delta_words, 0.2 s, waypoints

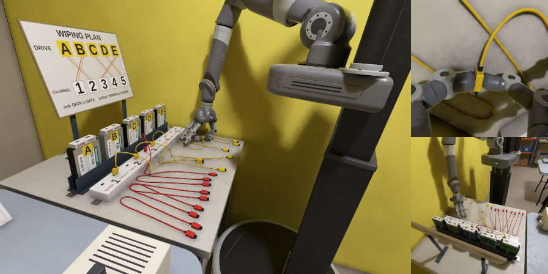R 16 436 1000, -6 100 -3, -90 -6 -43, 4, tips 0 -16 157, 30 105 171, 0 11 159, -30 106 172. Base. Camera 454, 3 39 92, 100 -8 0

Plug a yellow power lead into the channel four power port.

R right 11 down 2 near 14 cw 13 close 4t500507496i500493503m500490495r500498501 B500500500
